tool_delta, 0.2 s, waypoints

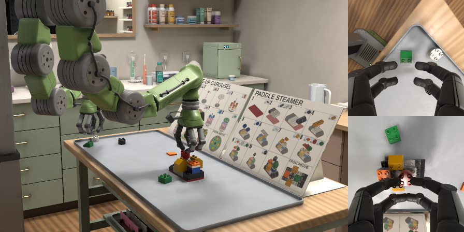R 57 444 1460, 0 100 0, -49 0 87, 16, tips 18 -16 132, 18 16 131, -18 6 130, -18 -5 130. L -340 469 1781, 1 100 0, 35 0 94, 32, tips 19 24 130, 18 -24 130, -18 -24 131, -18 24 131. Base. Camera 1348, 0 21 98, 100 0 0

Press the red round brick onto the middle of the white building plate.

R500494503500500497486t500510495i500486492m500488492r500512492 L500500500500500501501t500501499i500500500m500500500r500500500 B500501500
